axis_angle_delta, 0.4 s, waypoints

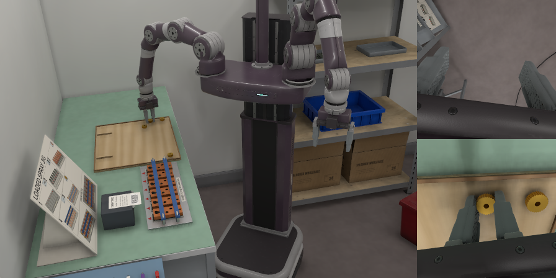R -61 -603 22, 0 1 -100, -69 72 1, 23. L 374 383 293, 0 0 -100, 0 100 0, 94. Base. Camera 1686 585 1031, -79 -39 -48, -42 91 -5

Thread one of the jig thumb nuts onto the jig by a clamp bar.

right position: 0.0 0.0 1.7; gripper: 1.3
left position: 0.0 0.0 0.0
base: 0.0 0.0 0.0
